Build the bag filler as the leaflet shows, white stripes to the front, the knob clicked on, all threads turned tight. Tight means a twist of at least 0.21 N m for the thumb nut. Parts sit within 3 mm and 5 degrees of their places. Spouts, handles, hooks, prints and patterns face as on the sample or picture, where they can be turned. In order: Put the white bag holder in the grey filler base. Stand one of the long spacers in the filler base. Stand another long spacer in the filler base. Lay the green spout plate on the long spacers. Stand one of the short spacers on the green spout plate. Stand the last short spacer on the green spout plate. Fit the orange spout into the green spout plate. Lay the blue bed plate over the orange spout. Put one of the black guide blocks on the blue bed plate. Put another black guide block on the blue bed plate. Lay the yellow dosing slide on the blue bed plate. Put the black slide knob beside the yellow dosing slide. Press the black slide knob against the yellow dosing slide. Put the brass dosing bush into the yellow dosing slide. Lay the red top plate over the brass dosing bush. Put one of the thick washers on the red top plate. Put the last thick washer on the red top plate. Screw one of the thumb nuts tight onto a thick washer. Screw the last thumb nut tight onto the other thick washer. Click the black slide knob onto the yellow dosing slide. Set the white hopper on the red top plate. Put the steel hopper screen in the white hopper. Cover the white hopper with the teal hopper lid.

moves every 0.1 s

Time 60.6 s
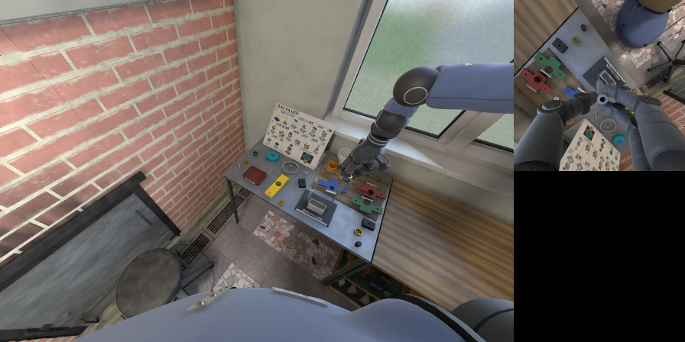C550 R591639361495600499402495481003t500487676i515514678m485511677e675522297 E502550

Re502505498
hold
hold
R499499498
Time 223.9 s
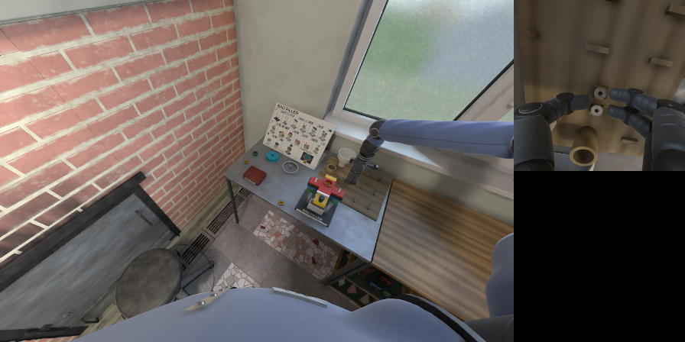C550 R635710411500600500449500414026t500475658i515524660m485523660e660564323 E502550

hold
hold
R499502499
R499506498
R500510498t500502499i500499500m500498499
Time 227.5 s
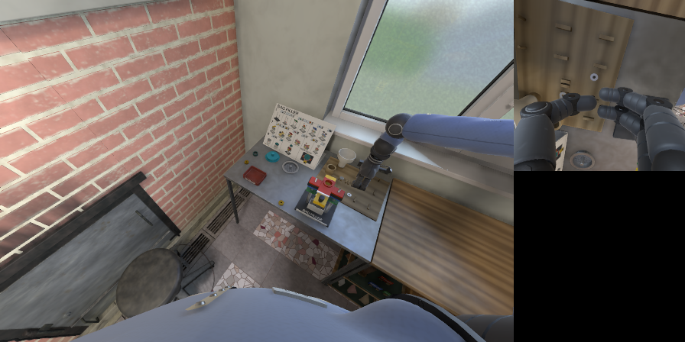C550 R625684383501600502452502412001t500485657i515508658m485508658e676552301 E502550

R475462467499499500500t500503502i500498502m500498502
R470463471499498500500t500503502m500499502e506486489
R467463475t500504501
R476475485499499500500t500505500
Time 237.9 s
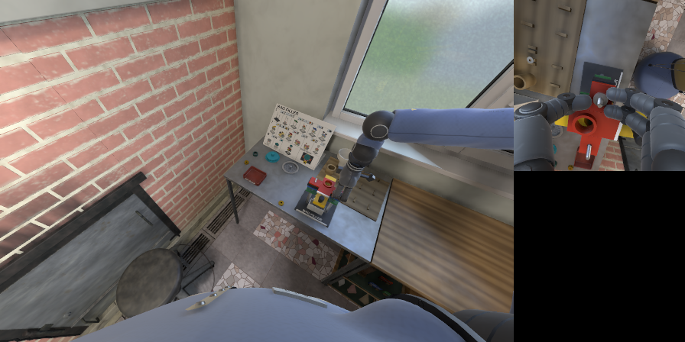C550 R590669362502600503457503410021t500476659i515520660m485519660e672544308 E502550

Ri500503500
Ri500501500
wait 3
R499492499t500499500i500502500m500503500e499495499
R499484499500501500500
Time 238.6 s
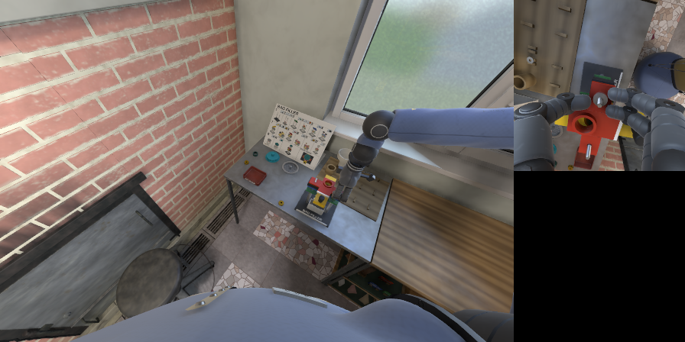C550 R590668362502600503456503410024t500476659i515522660m485522660e672543308 E502550

R501473500500504500500m500502500
R507468503500508500500
R522479511500514500500
R537497519499519501500e511502481
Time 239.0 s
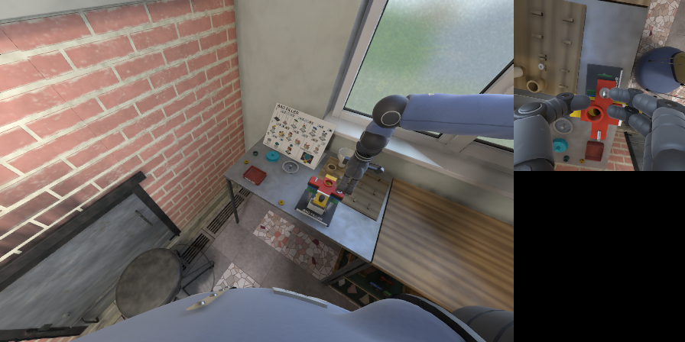C550 R594657365502600503446504416026t500475658i515524660m485524660e675538303 E502550

R543515522499519501500e510508484
R541524523500516500500e508512488
R537529525501514500500e502514497
R534530526501514500500
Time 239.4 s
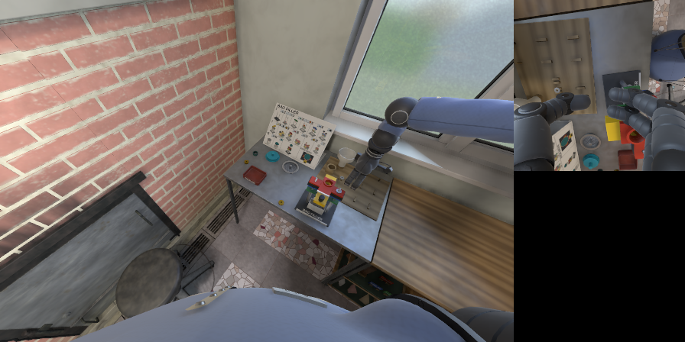C550 R611667374501600501427501432026t500475658i515524660m485524660e677542299 E502550

R529530531501514500500
R525532533500514500500
R519531538501514500500
R514531541501514500500e483514529
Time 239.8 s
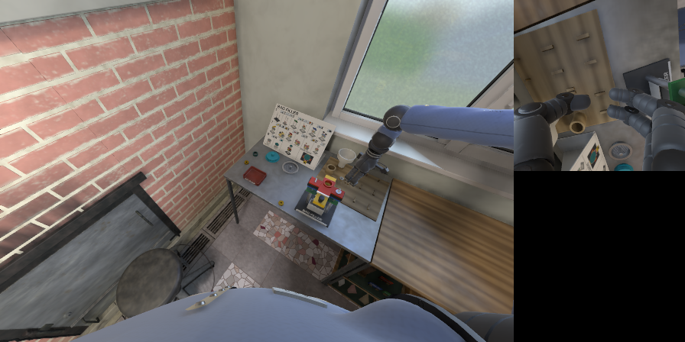C550 R623681389500600500414500448026t500475658i515524660m485524660e674549305 E502550

R509530543501514499500
R505529544501514499500
R504531541501514500500
R503534538501513500500
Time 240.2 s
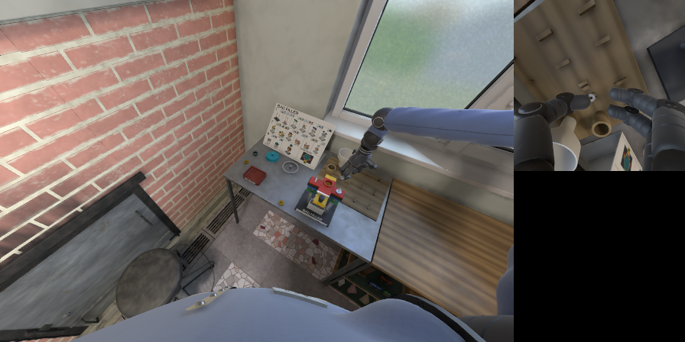C550 R627692404500600499406500465026t500475658i515524660m485524660e664555319 E502550

R502534530502512500500
R500532521502511500500
R500524510501508499500e485517514
R498516504501505499500
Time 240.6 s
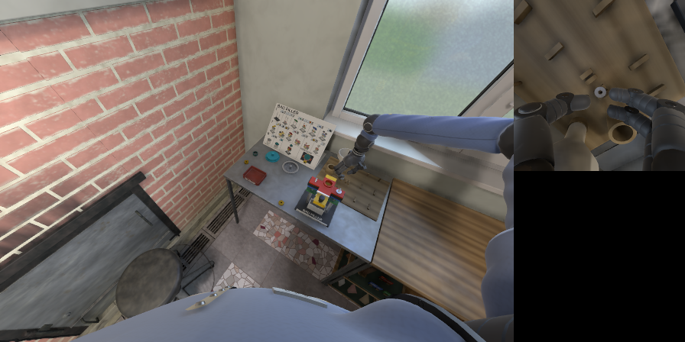C550 R628708416500600499402500482026t500475658i515524660m485524660e656564328 E502550

R498506500
R498502498
hold
hold
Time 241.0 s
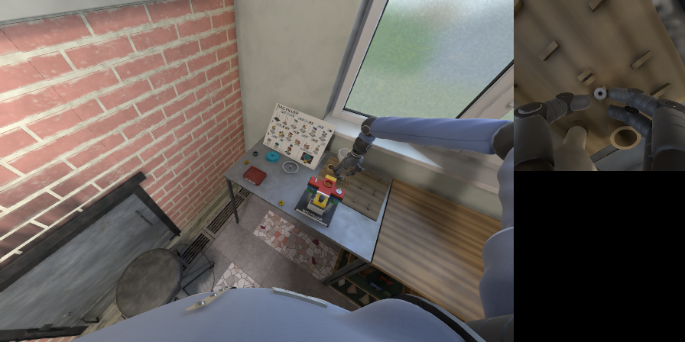C550 R628710417500600500401500484026t500475658i515524660m485524660e655566328 E502550

hold
R499502499
R499506499t500501500
R498510499t500503499i500498499m500498499
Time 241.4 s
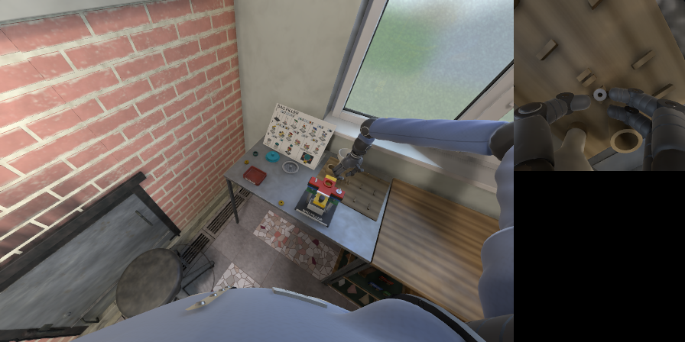C550 R628712417500600500401500484026t500475658i515524660m485524660e655567329 E502550

R499511499t500501500i500499500m500499500
R499509498500500500500t500502499i500498499
R499506499t500503499i500498499m500498499
R499502499t500500501i500499500m500499500
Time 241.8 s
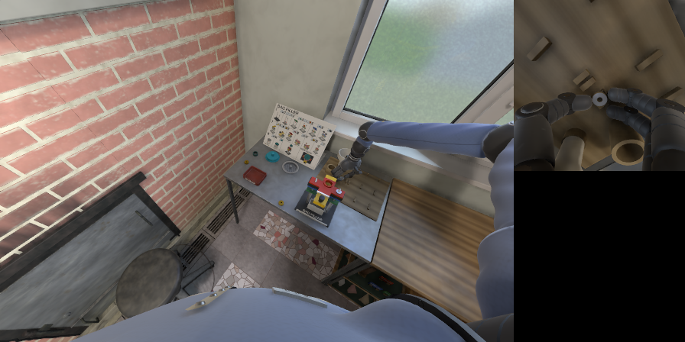C550 R628717417500600500401500484021t500478657i515522659m485522659e654569329 E502550

R499500499t500499501i500500501
Rt500502501i500497501m500497501
Rt500504500i500496500m500496500
Ri500495500m500496500
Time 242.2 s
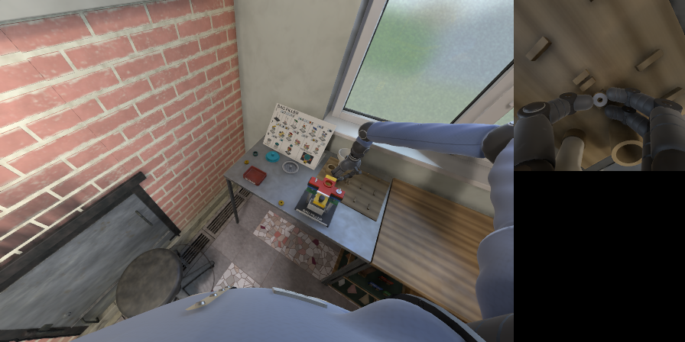C550 R628717417500600500401500484016t500480658i515519660m485519660e654570329 E502550

Rt500504500i500495500m500495500
Rt500503500i500501500
Rt500503500i500500499m500496500
Rt500499500i500498499m500499500
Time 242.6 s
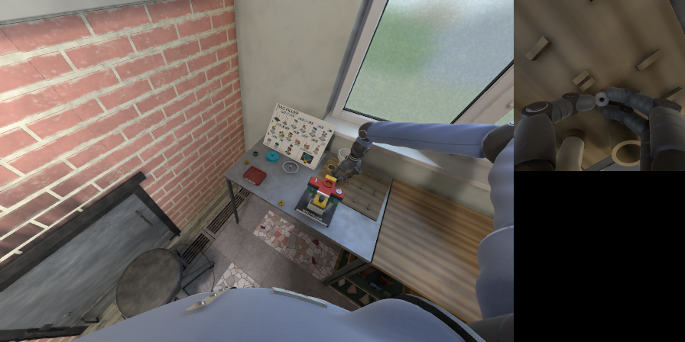C550 R628717417500600500401500484012t500483659i515519660m485515660e654570329 E502550

Rt500500498i500495498m500499499
Rt500500499
Rt500502498i500495498m500499499
Rt500502499i500495498m500499499
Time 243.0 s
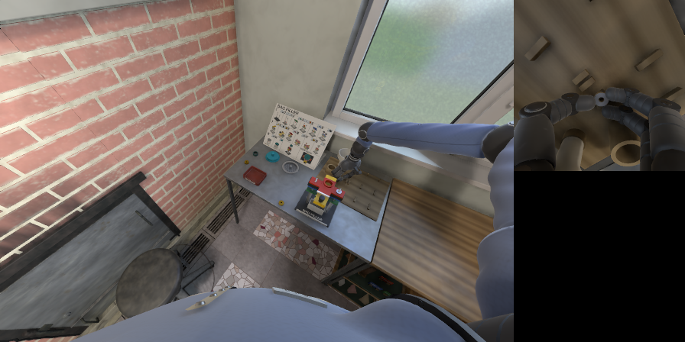C550 R628717417500600500401500484011t500483657i515518660m485515659e654570329 E502550

Rt500503499i500494498m500498499
hold
R500497499
R500492499
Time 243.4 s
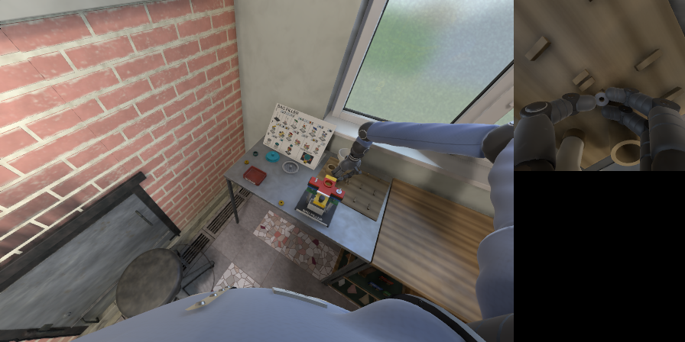C550 R628717417500600500401500484010t500484657i515518660m485514659e654570329 E502550

R500484499i500493498m500498500
R499472499500497500500t500503499
R498462498500495500500t500504498i500495498
R495452497500493500500t500505498e507474496
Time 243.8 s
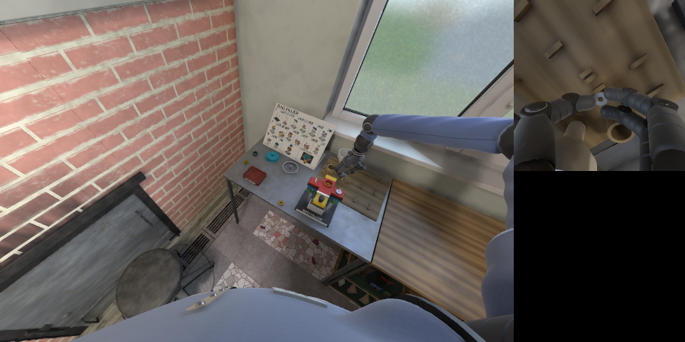C550 R628705416500600500402500479009t500483658i515516660m485513659e657564327 E502550

R491447494500492500500i500495498m500498500e508471494
R485445491500491499500e508473493
R478447486499491499500
R471453481499491500500
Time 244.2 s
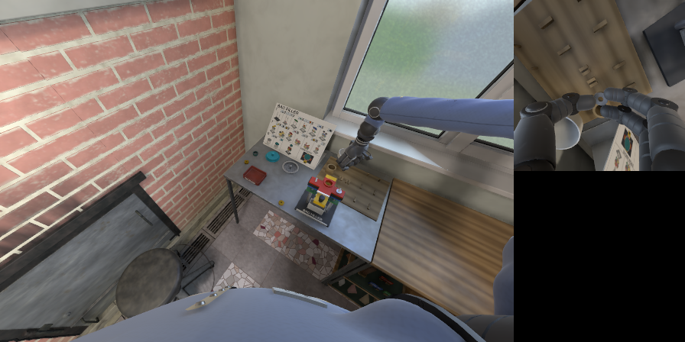C550 R621682412501600501406501467009t500483659i515516660m485513660e661552323 E502550

R465457478499490500500e504479495
R460465475499490500500e500482499
R457472473499491499500e499487501
R454476471499492499500e499491502
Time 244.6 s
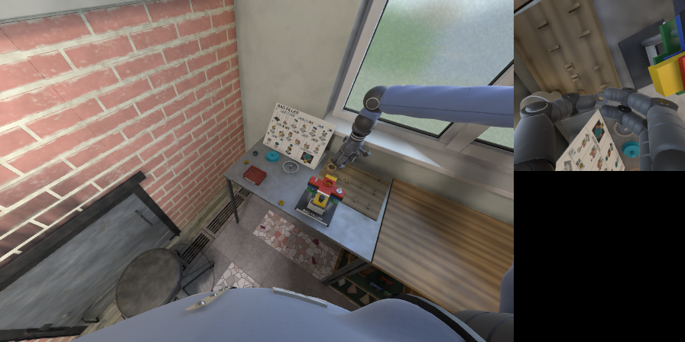C550 R605669402502600502411502454009t500483659i515516660m485513660e663544320 E502550

R452479470499492500500e497492504
R452481470499492500500e495493506
R452481469499491500500e494493507
R452481470499491500500e490491511
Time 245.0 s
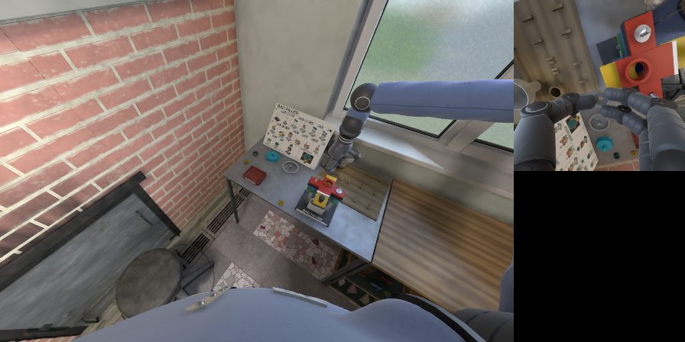C550 R588662391502600502416503445009t500483659i515516660m485513660e661540323 E502550

R453482470499492500500e486484514
R456486473499493500500e483478516
R462489477499493500500e484483515
R473496483499494500500t500506497i500495499m500498499e489495511
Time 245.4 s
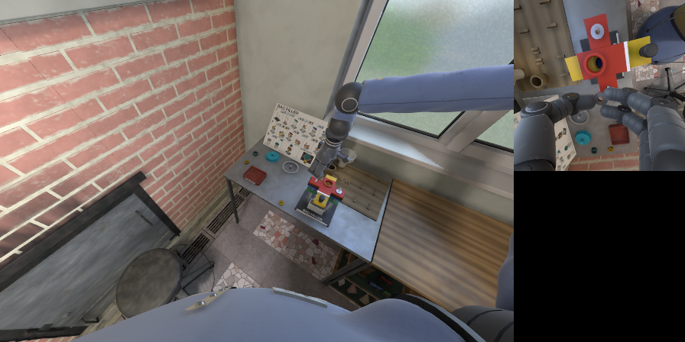C550 R569656380503600502424503435009t500483659i515516660m485513660e655532329 E502550

R484502489500496501500e495504505
R493503494500498501500
hold
hold
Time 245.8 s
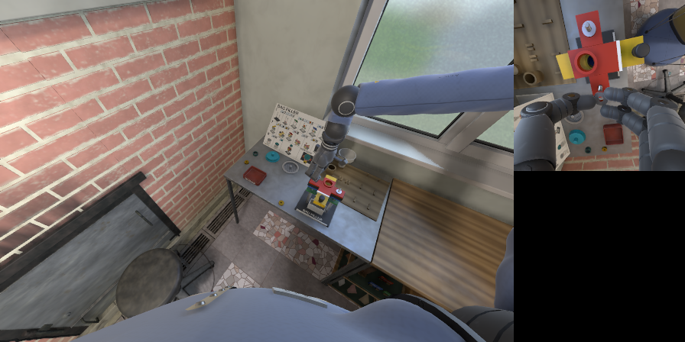C550 R566657378502600502426503433009t500483659i515516661m485513660e653532331 E502550

hold
hold
hold
hold
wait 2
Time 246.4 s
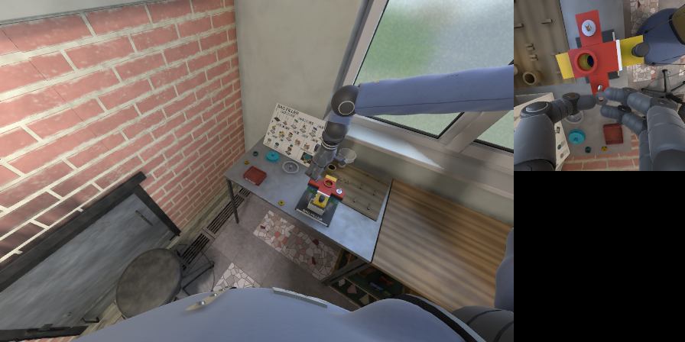C550 R566657378502600502425503433009t500483659i515516661m485513660e653532331 E502550

R500503498
R501508498
R501509498501500499500
R501508498
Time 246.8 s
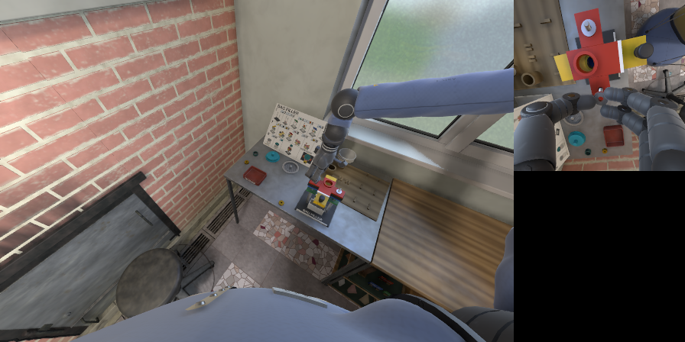C550 R567660378502600502425503433009t500483659i515516661m485513660e653534331 E502550

R500506498501500500500
R499505499
R498504499
R498503499
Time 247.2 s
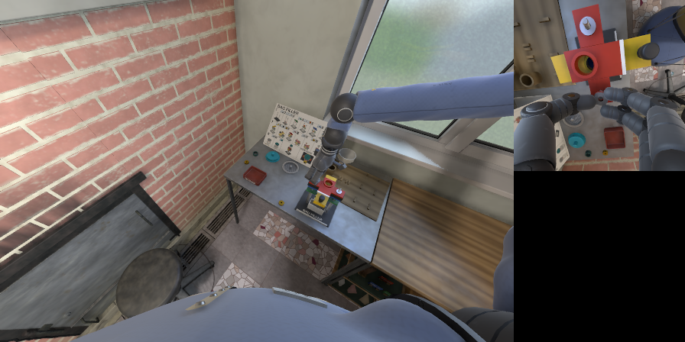C550 R567663378502600503425504433009t500483659i515516661m485513660e654536331 E502550

R499501499
hold
hold
hold
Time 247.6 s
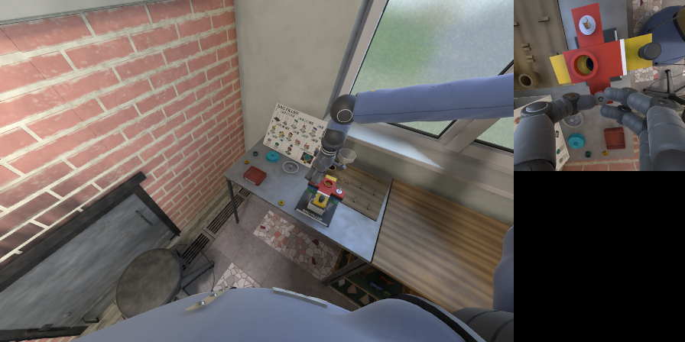C550 R567664378502600503425504433009t500483659i515516661m485513660e654537331 E502550

R498504499
R498510499
R499511499
R499508499
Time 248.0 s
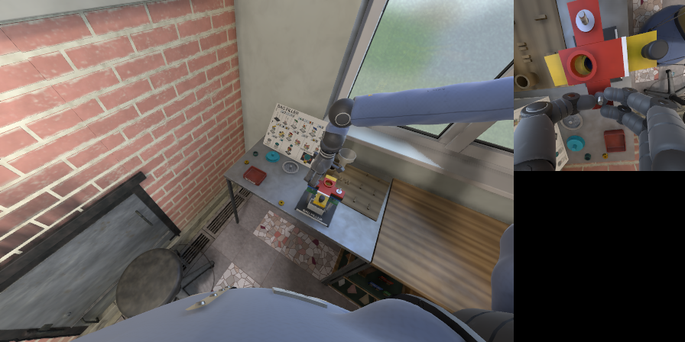C550 R567668378502600503425504433009t500483659i515516661m485513660e653539332 E502550

hold
R499500499
hold
hold
Rt500503498i500498499m500499500
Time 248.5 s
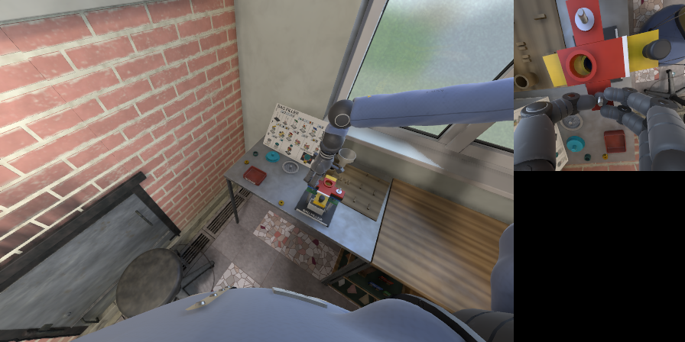C550 R567669378502600503426504433009t500483659i515516661m485513660e653539332 E502550

Rt500501500i500499500m500499500
Rt500498500i500501500m500502500
Rt500497500i500503500m500503500
Rt500495500i500504500m500505500
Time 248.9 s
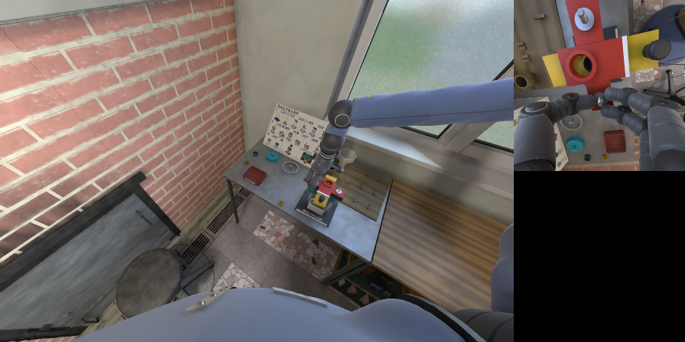C550 R567669378502600503425504433011t500482659i515517661m485514660e653540332 E502550

Rt500494500i500507500m500508500
Rt500496500
Ri500506500
hold
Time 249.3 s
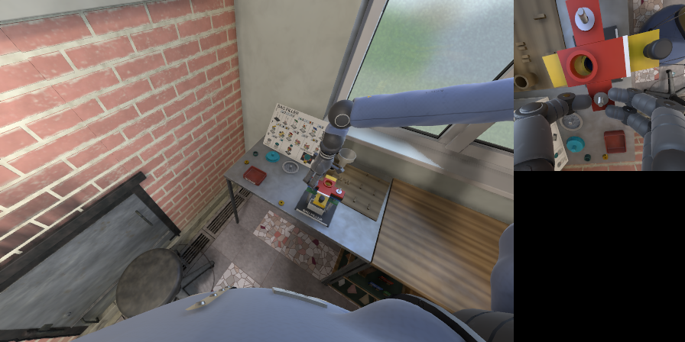C550 R567669378502600503425504433023t500477659i515523660m485521660e653540332 E502550

hold
Ri500501500
hold
Ri500499500
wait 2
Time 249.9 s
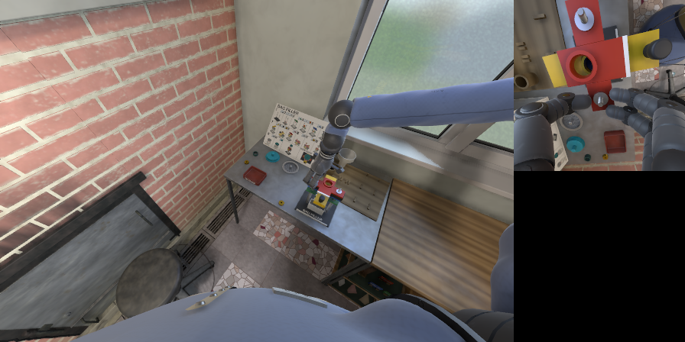C550 R567669378502600503425504433024t500476659i515524660m485522660e653540332 E502550

Ri500499500
Ri500499500
R499494499i500499500
R499488499i500498500e502492497
R499480499
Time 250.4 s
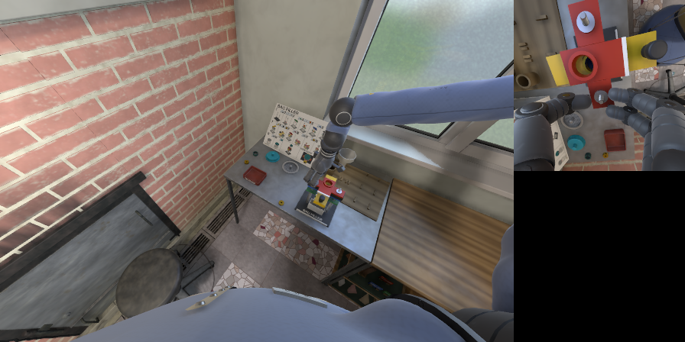C550 R567667378502600503425504433024t500476659i515523660m485522660e653538331 E502550

R498476498
R498478498
R499484499
R500490500
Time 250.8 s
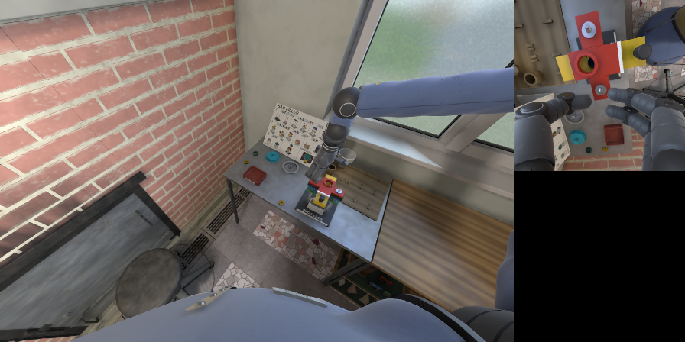C550 R567658378502600504425504433023t500476659i515522660m485522660e654533330 E502550

hold
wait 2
Rt500499502i500502503m500502503
Rt500486512i500515512m500515512
Rt500465519i500539520m500539520
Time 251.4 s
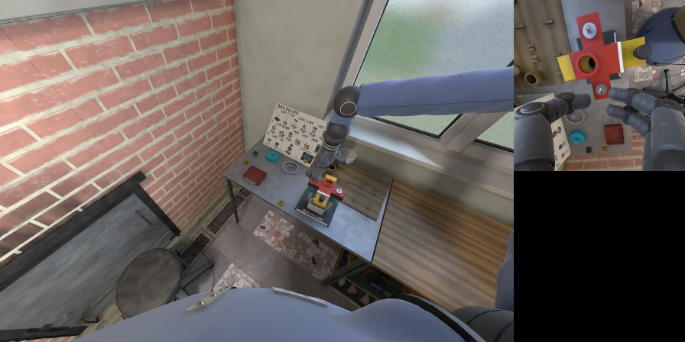C550 R567657378502600503425504433030t500473663i515525664m485525664e654533330 E502550

Rt500447516i500552516m500552516
Rt500448507i500548507m500548507
Rt500468500
Rt500483497i500518497m500518497
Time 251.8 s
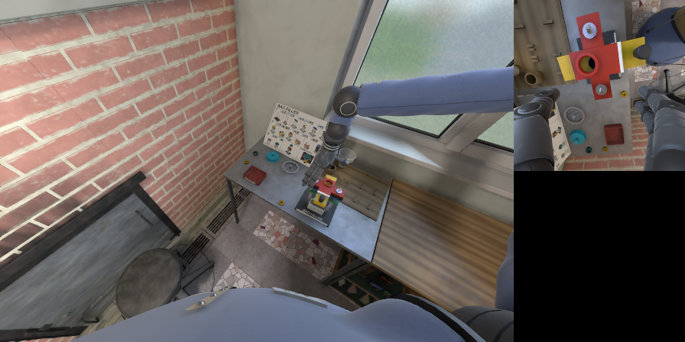C550 R567657378502600503425504433138t500418680i515578681m485578681e654533330 E502550

hold
hold
R498497499t500506499i500493499m500493499
R498496499500499500500t500511500i500488500m500488500
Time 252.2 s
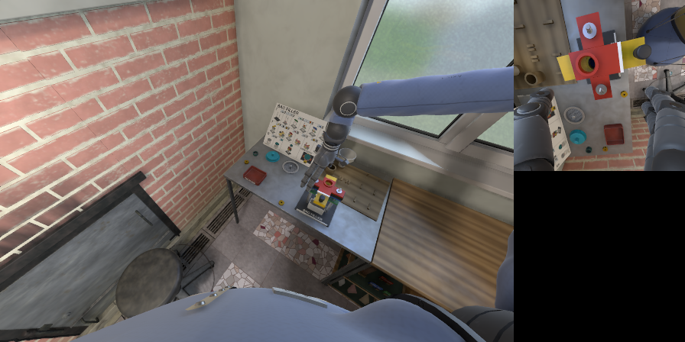C550 R567657378502600503425504433152t500410677i515588678m485588678e654533330 E502550

R497495499500497500500t500511500i500489500m500489500
R496495498500496500500t500510500i500489500m500489500
R493496498500495500500t500507500i500489500m500489500
R491499499500494499500t500506499i500489499m500489499
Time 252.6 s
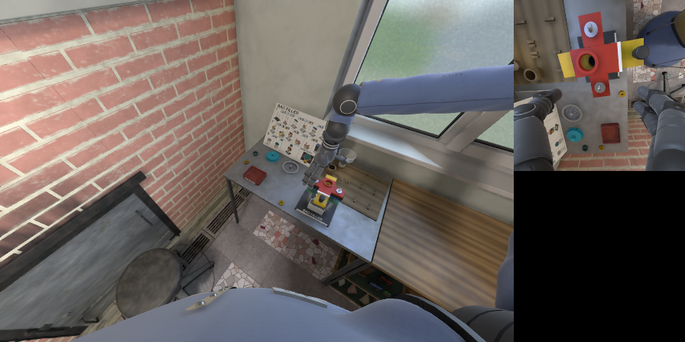C550 R566656377502600503428503430129t500423677i515574678m485574678e654532330 E502550

R489501499500493499500t500505499i500489500m500489500
R487503499499493500500t500506499i500488500m500488500
R486504498499492500500t500508500i500487500m500488500e491501509
R486505498500492500500t500509500i500488500m500488500
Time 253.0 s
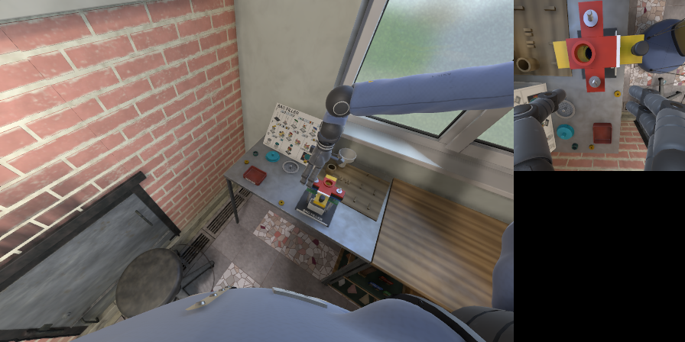C550 R561658377502600502437503422104t500431677i515558678m485558678e650532334 E502550

R485506499500492500500t500509500i500488500m500488500
R484508498500492500500t500509500i500488500m500488500
R483508499500492500500t500509500i500488500m500488500
R482509498500491500500t500510500i500488500m500488500
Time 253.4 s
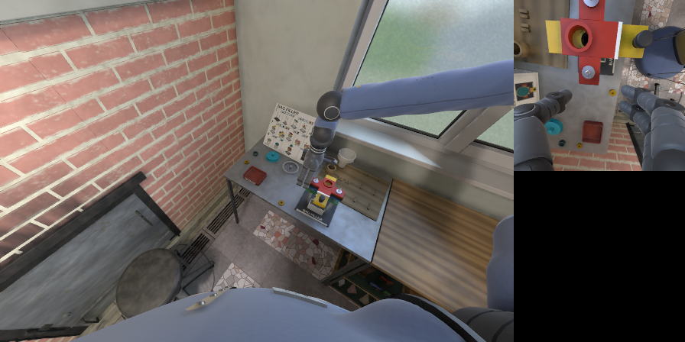C550 R555662377502600502447503415079t500442677i515544678m485544678e645534339 E502550

R482510499500491500500t500509500i500488500m500488500
R482510499500492500500t500512500i500488500m500488500
R483510498500492500500t500512500i500495500m500495500e486505511
R484510498500492500500t500512500i500495500m500495500
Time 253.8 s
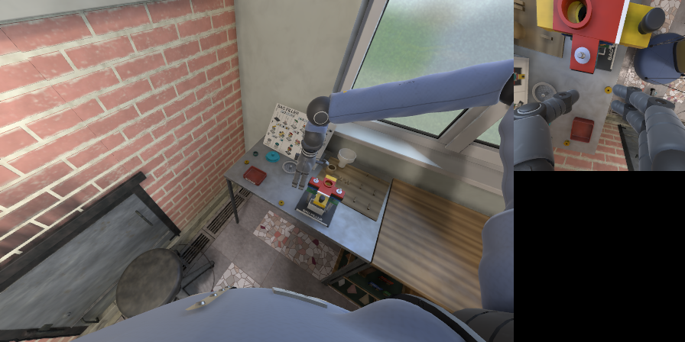C550 R549666377502600502456503410056t500454677i515532678m485532678e639536344 E502550

R484511498500491500500t500512500i500497500m500497500
R484512498500491500500t500504500i500499500m500499500
R485513498500491500500t500503499i500496499m500496499
R487514499500491500500t500503500i500499500m500499500
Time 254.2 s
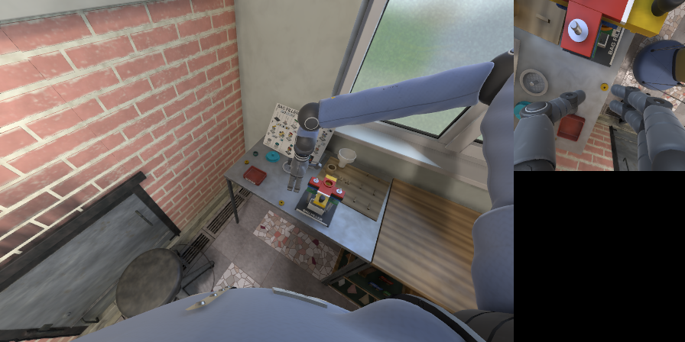C550 R542672377501600502470502405042t500465677i515529678m485529678e633539349 E502550

R487515499500491500500t500505500
R488515498500491500500
R489515498500491500500t500501500i500499500m500499500
R490515499500491500500t500503499i500497499m500496499
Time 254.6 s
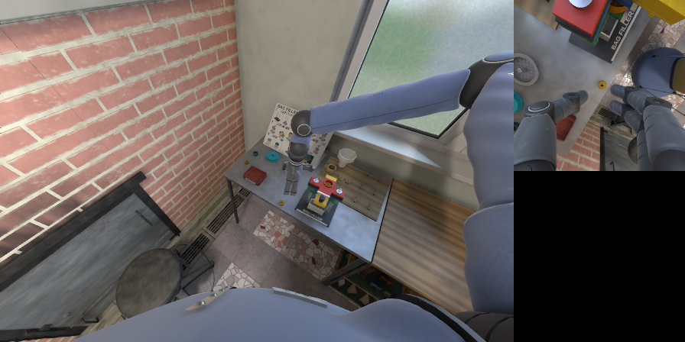C550 R537679377501600501483502401036t500469677i515528678m485528678e628544352 E502550

R491516499500491500500t500501500i500501500m500499500e493510505
R491517499500491500500i500501500m500501500e493508505
R492517499500491500500
R493517499500491500500
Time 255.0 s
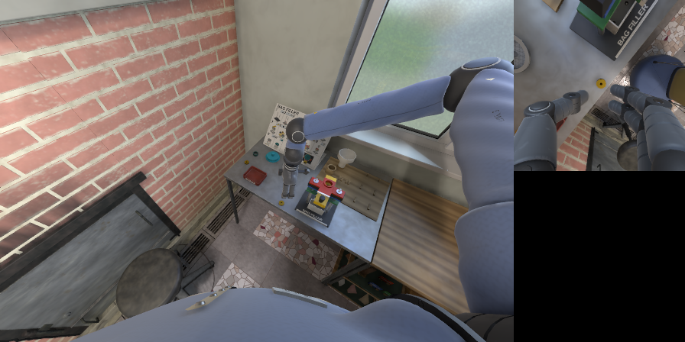C550 R534687377501600501497501400035t500470676i515528678m485527678e624548355 E502550

R494518498500491500500
R494517499500492501500
R495518499500492501500
R496518499500491500500
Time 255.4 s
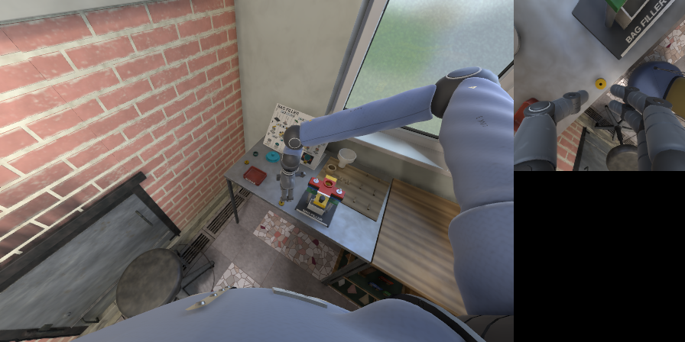C550 R532695377500600501509501400035t500470676i515528678m485528678e622553357 E502550

R497517499500491500500
R497516499500492500500
R498515499500493500500
R498514499500494500500e496507502
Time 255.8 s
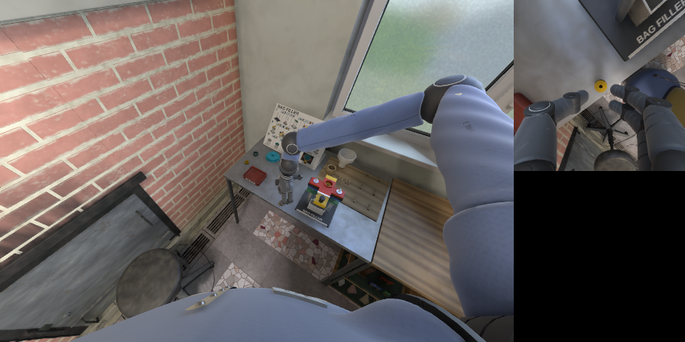C550 R531702377500600500520500402035t500470676i515528678m485528678e619558358 E502550

R498512499500495500500
R499510499500495500500
R500509499500495500500
R499508499500496500500
